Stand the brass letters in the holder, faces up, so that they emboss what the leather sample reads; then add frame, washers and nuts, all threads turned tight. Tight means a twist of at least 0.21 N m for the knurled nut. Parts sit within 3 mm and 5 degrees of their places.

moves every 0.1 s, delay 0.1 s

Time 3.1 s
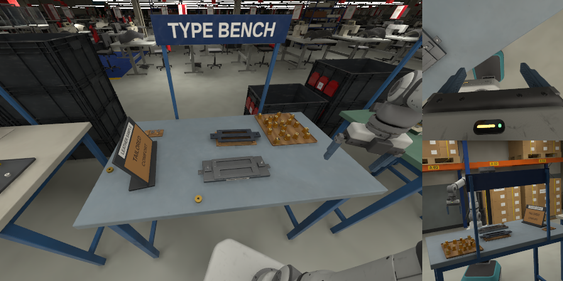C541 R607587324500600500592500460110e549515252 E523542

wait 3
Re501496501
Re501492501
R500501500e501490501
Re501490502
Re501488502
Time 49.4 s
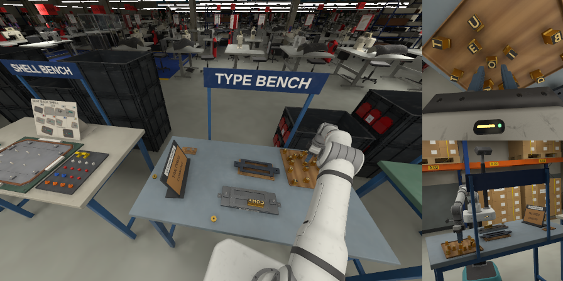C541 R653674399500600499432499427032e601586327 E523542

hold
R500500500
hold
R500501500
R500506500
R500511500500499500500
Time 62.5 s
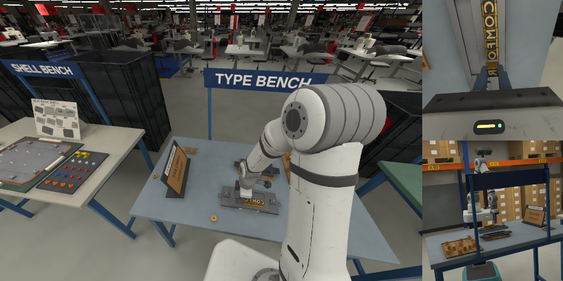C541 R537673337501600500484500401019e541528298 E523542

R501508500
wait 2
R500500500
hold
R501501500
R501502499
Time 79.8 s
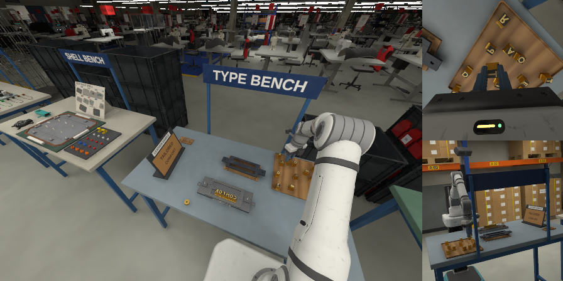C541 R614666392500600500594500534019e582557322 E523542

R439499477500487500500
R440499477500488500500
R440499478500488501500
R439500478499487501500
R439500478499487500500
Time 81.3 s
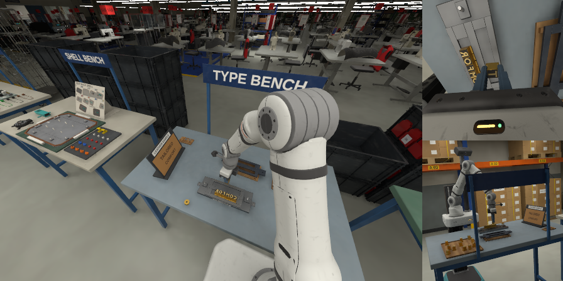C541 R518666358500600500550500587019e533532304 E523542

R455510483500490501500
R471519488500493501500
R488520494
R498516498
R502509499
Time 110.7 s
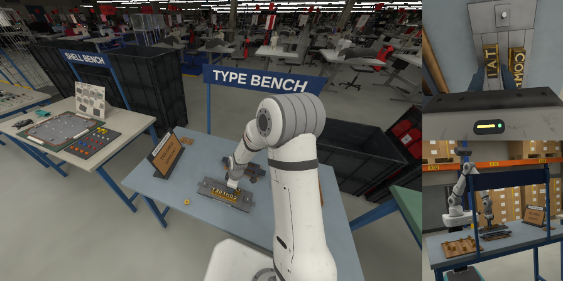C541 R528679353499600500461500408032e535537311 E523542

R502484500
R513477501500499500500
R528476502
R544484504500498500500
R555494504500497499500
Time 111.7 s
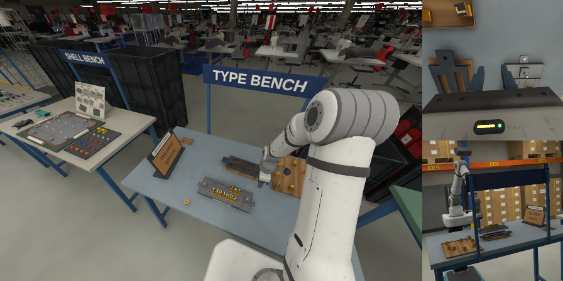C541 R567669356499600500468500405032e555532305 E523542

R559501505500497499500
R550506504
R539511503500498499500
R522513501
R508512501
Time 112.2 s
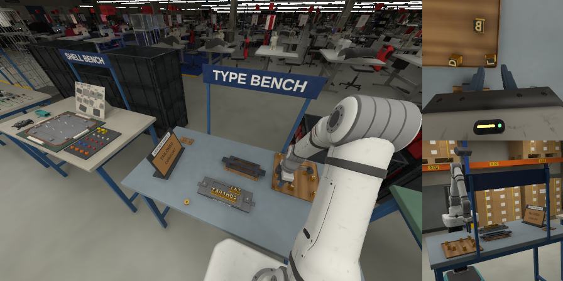C541 R593672357500600500473500404032e570537307 E523542

R501507500
R500503500
hold
hold
R499506501
R499512501
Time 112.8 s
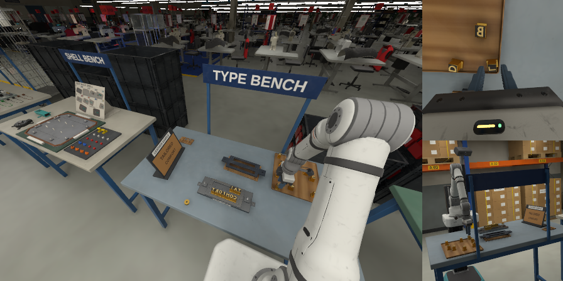C541 R594675357500600500473500404032e572539309 E523542

R499514501
R500513501
R500509500500501500500
R500505500
R500502500500500500500
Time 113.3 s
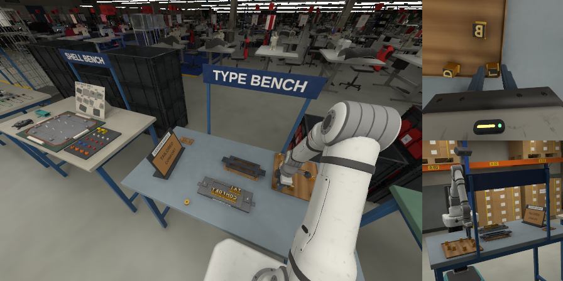C541 R594681358500600500472500404032e574543313 E523542

hold
hold
R500499500500500500468
hold
hold
hold
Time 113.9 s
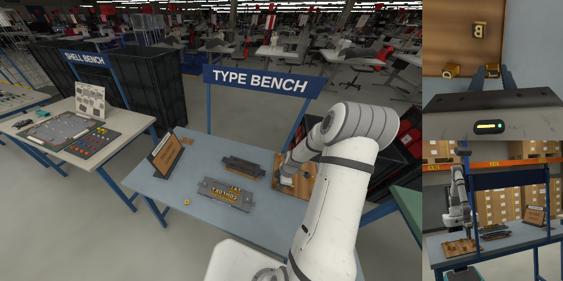C541 R594681358500600500472500404028e574543313 E523542

hold
hold
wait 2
R500492500
R499482500
R497466499500497500500
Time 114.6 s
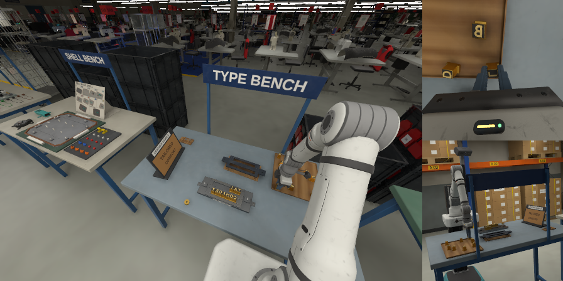C541 R594679358500600500472500404019e573541311 E523542

R492456499500490500500
R477466499500473500500
R461485498500455500500
R453497499500445500500
R452500499500444500500
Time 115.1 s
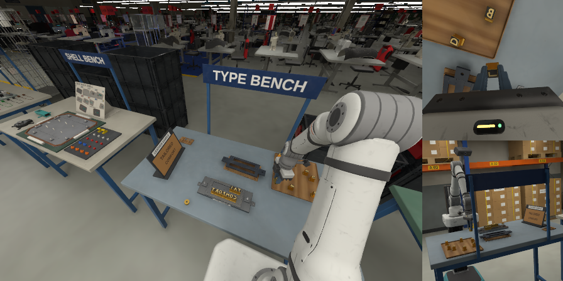C541 R585665358500600500509500400019e565533304 E523542

R453500498499444501500
R453499498499444501500
R453499498500444500500
R453500498500444500500
R453500498500443501500
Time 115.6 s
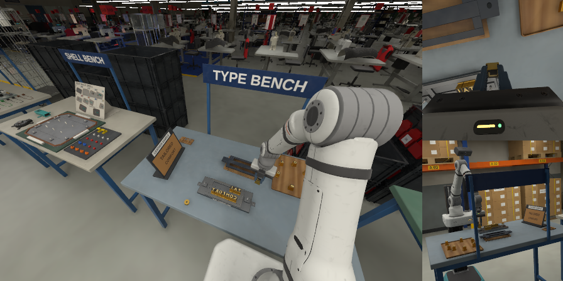C541 R560665357501600500590500456019e552531303 E523542

R453500499500443501500
R453499499500444501500
R453499498500444500500
R453500498500444500500
R456503498500448500500
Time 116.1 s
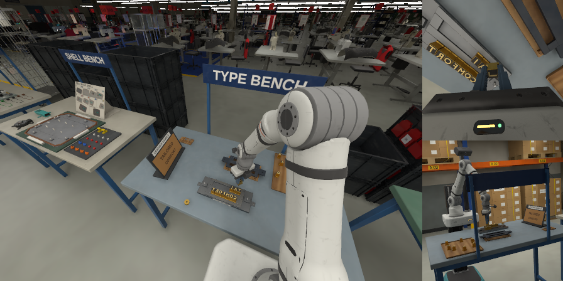C541 R535665357500600500584500555019e540531303 E523542

R471514498500462501500
R487526498500478501500
R498526499500490501500
R501518499500497500500
R501508499
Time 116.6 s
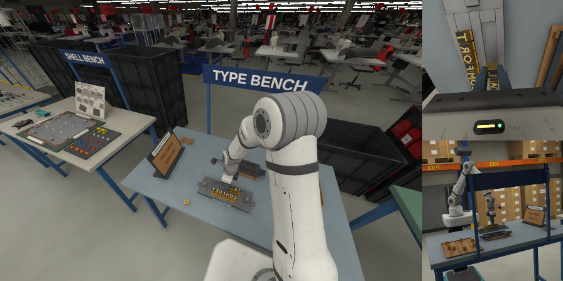C541 R522674356500600500539500592019e532536308 E523542

hold
hold
hold
R500500499
R500502499
R501504500
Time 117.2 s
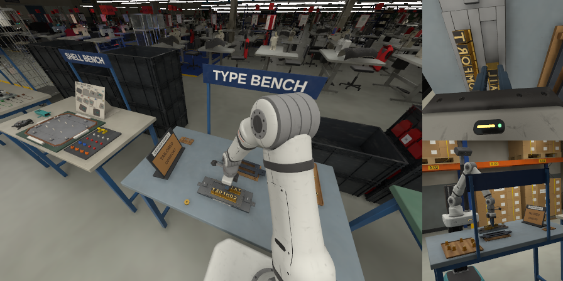C541 R522676356500600500539500592019e532537310 E523542

R501505500
R501505500
R501503499
R501501499
R501500499
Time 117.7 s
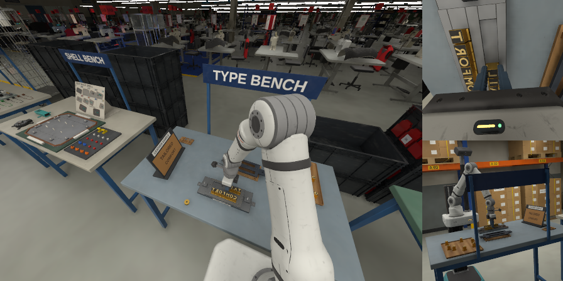C541 R522679356500600500539500592019e532538311 E523542

hold
hold
R500500500500500500513
hold
hold
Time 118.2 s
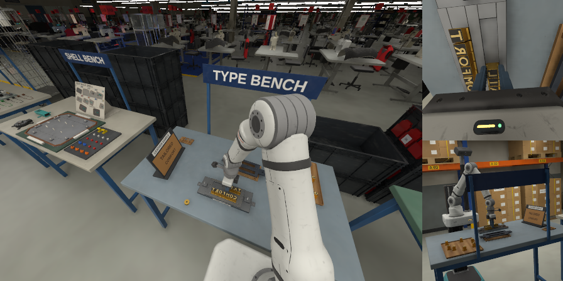C541 R523679355500600500539500592027e532538312 E523542

hold
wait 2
R500492500
R502484501500501500500
R514477505500505500500
R528476510500509500500
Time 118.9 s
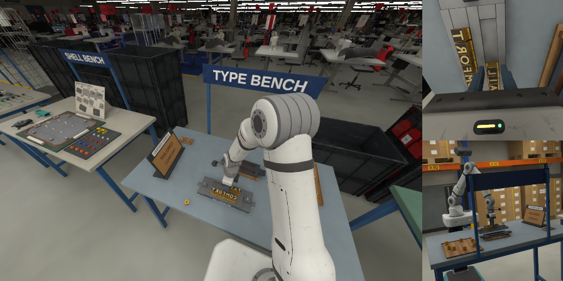C541 R523676356500600500539500592032e533536309 E523542

R543484517500515500500
R553494521500518500500
R558500523500520500500
R559500524500520500500
R558500522500520500500
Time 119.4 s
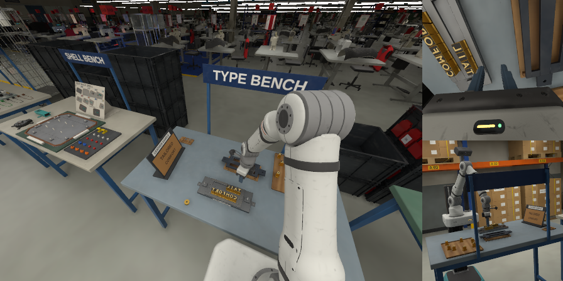C541 R549669365499600500565501576032e549536310 E523542

R558500523500520499500
R558500523500520499500
R558500523500520499500
R558500522500520499500
R557500522500520499500
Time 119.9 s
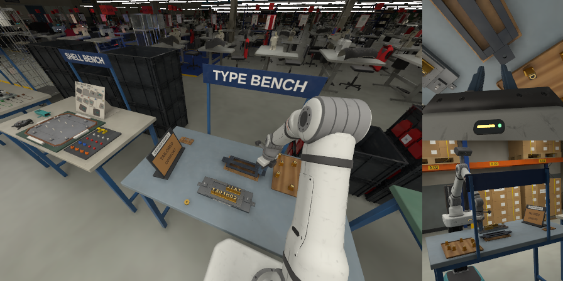C541 R576669376499600500586501551032e562541315 E523542

R557500523501520500500
R558500523501520500500
R558499523500520499500
R558499523500519499500
R557500523500519499500
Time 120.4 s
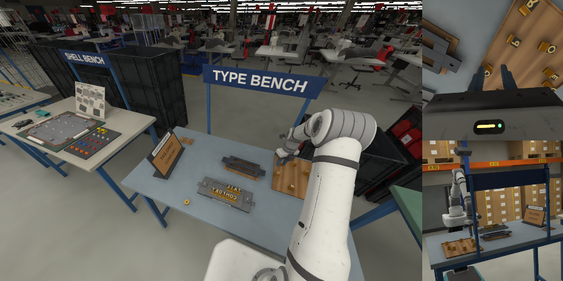C541 R607669387499600500599501516032e577553321 E523542

R555501522500519500500
R547505518500517500500
R536510514501513499500
R521513508501507499500
R508512503
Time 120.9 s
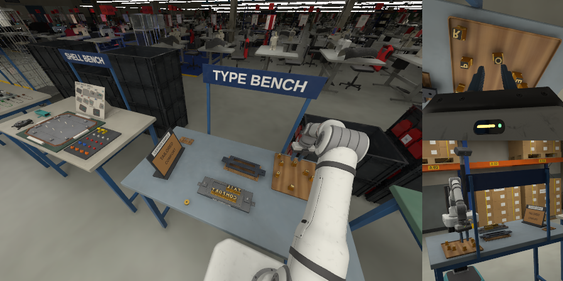C541 R633671397499600500599500485032e591570326 E523542

R501507501
hold
hold
hold
R500507500
R500513500500499500500
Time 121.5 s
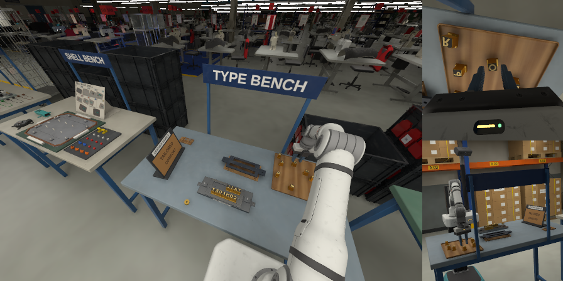C541 R635675398500600500599500483032e592573327 E523542

R500515500
R500512500
R499508500
R499505500
R500502500
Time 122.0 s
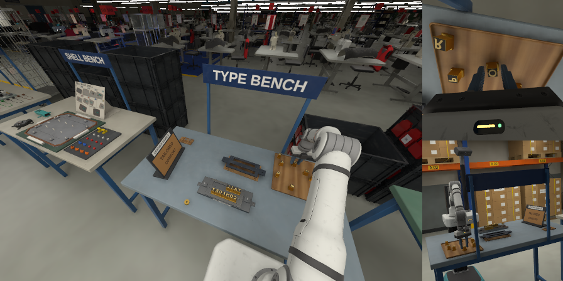C541 R635681398500600500599500484032e593577328 E523542

hold
R500500499500500500468
hold
hold
R500499500
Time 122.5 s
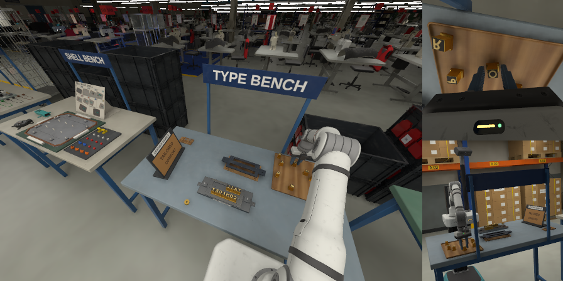C541 R635682398500600500599500484028e593577328 E523542

hold
hold
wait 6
R500490499
R499480499
R496465498500499500500
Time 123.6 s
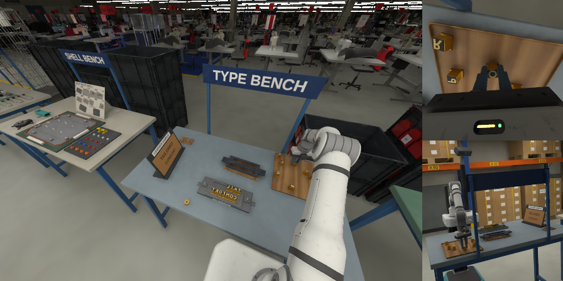C541 R635681398500600500599500484019e593576328 E523542

R490456496500497500500
R471466490500490500500
R451485483500484500500
R440497479499481500500
R439499479499481500500
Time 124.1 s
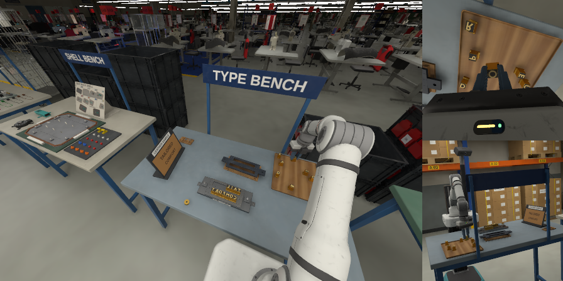C541 R624666394500600500600500497019e585560323 E523542

R440499478500481500500
R440499478500481501500
R439499479500480501500
R440500479500480500500
R440499479500481500500
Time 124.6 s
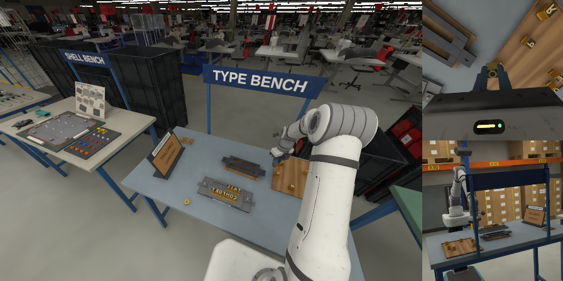C541 R592665384500600500595500532019e569545317 E523542

R440499479499481501500
R440499479499481501500
R440500479500481500500
R440499479500481500500
R440499479500481501500
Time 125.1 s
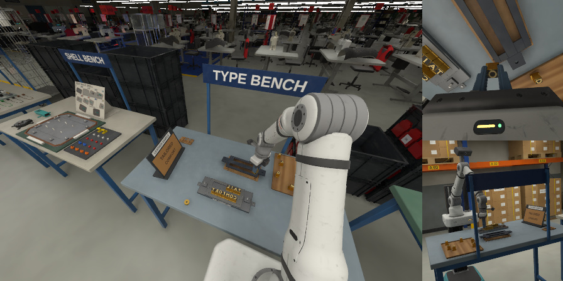C541 R560665373500600500578500563019e552537311 E523542

R440499479500481501500
R440500479499481500500
R440500479499480500500
R444503480500481501500
R461515485500487501500
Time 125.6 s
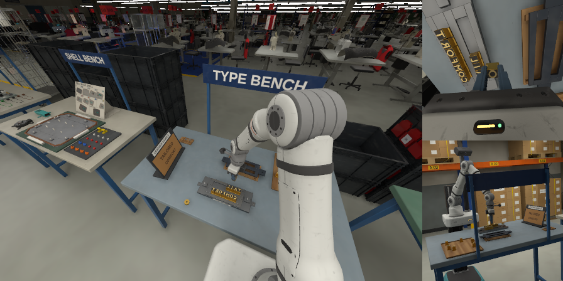C541 R528665362501600500551500586019e536533305 E523542

R481527491500493501500
R495527496
R501518499500499500500
R502508499
hold
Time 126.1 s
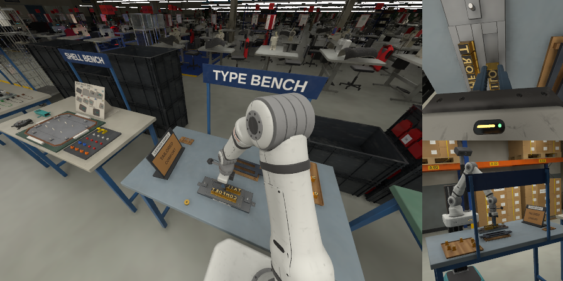C541 R517675357500600500538500592019e529537310 E523542

hold
hold
R500500500
R500502500
R501504500
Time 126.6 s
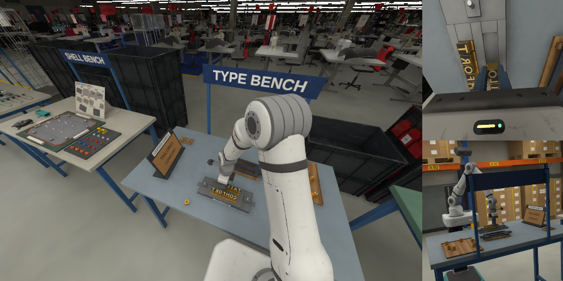C541 R518677358500600500539500592019e529538311 E523542

R501505500
R501504499
R501503499
hold
R501501500
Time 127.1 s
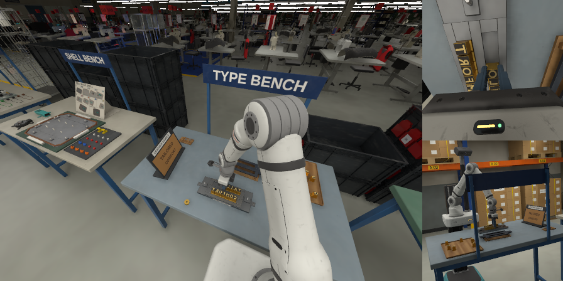C541 R518679357500600500539500592019e529539312 E523542

hold
hold
R500499500500500500513
hold
hold
hold
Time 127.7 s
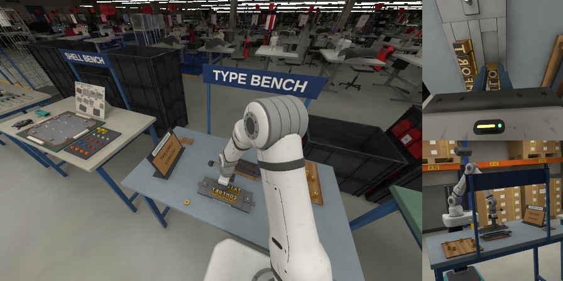C541 R518679357500600500539500592031e529539312 E523542

hold
hold
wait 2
R500492500
R502483501
R515476507500501500500
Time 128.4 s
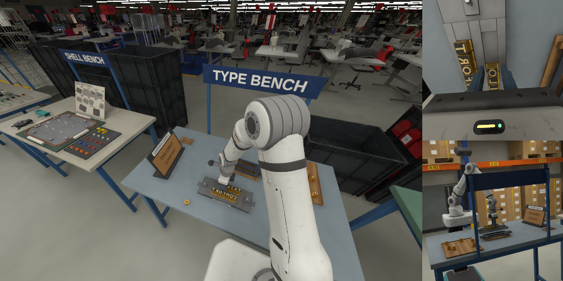C541 R518677357500600500538500592032e530539311 E523542

R530476515500502500500
R545485524500502500500
R554494529500502500500
R558500530500502500500
R558500530500503500500
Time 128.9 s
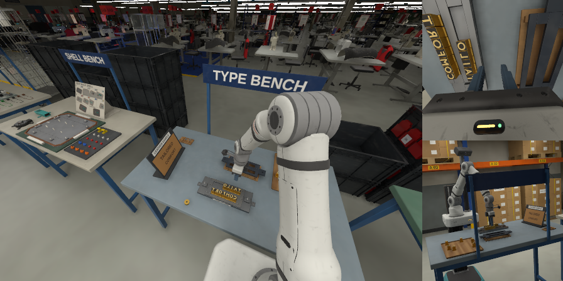C541 R539669368500600500541500591032e540536310 E523542

R558500530500503499500
R558500531500502499500
R558500531500502499500
R558500530500503500500
R557500530501503500500
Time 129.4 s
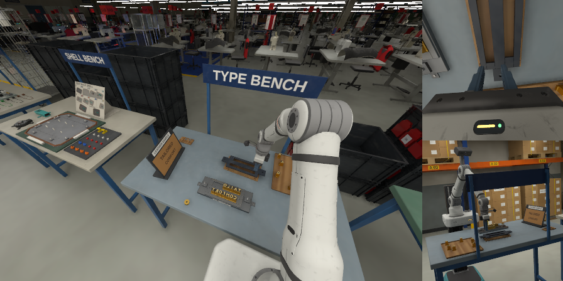C541 R569669384500600499546501589032e556543318 E523542

R557500531501502499500
R558500531500502499500
R558500531500503499500
R557501531
R553503532501502500500
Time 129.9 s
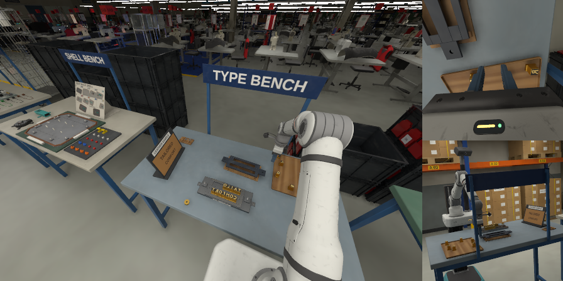C541 R600669399500600499550501587032e572557326 E523542

R542509534
R530514534
R517513526
R509508517
R504502508
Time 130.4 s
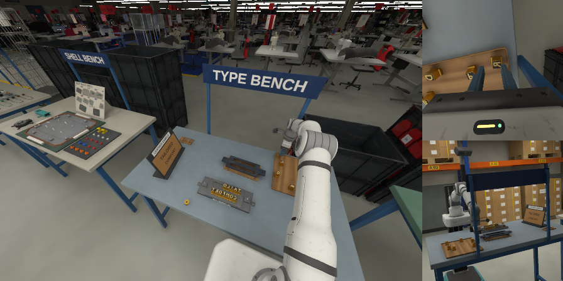C541 R618674414499600500551501586032e583579334 E523542

hold
R499500500
hold
R499501500
R500506500
R500512500
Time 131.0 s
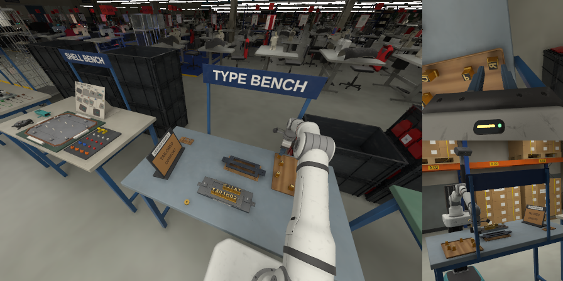C541 R618675416500600500551500586032e583583336 E523542

R500515500
R500513500
R500509500
R500505500
R500502500
